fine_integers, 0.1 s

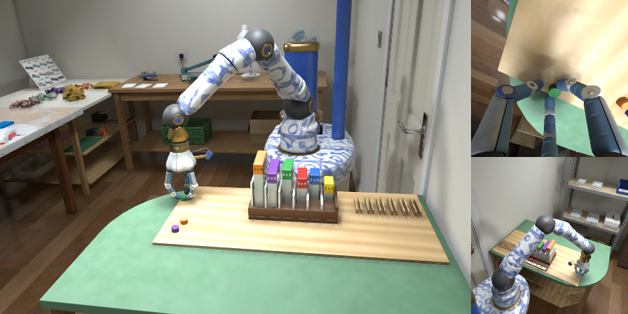R 422 -340 26, 0 0 -100, 100 -1 0, 25, tips 0 -20 147, 17 11 147, -17 11 147. Base. Camera 1473 51 596, -91 -19 -38, -18 98 -5
42163,-34033,2648,-22264,-22148,-34,2460,0,-1970,14673,1731,1132,14690,-1743,1084,14712,0,0,0

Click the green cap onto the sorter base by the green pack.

42179,-33975,4697,-22267,-22152,-32,2164,0,-1993,14666,1531,982,14590,-1540,1016,14634,-5,-6,-1
